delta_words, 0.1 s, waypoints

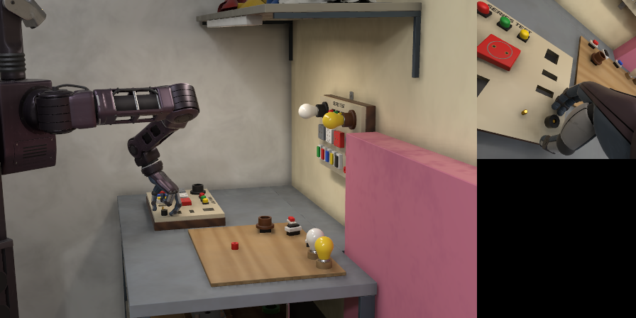R -228 509 1942, -22 98 3, 97 22 -12, 40, tips 12 13 104, 19 66 104, 5 65 105, -9 34 51, -18 33 48. Base. Camera 564, 0 18 98, 100 2 0

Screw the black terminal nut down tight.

R right 2 up 16 near 2 tipaway 0 open 5t500500500i500506500m501503501r500500502l500500501 B500500500
